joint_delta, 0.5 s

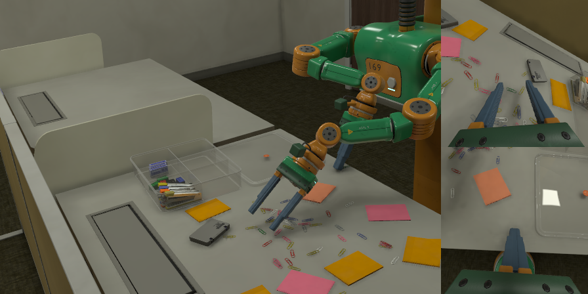R joints 90 -7 -103 112 -120 94 123, 318 47 15, 48 -2 -88, -3 -100 0, 0. L joints 69 27 -70 58 37 -46 -107, 631 189 38, 78 1 -63, 34 -85 41, 50. Torso joints 656. Camera 1131 1105 668, -38 -84 -40, -89 45 -10

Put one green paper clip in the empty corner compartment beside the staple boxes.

R494484500521503519532501 L500501500502500499501500
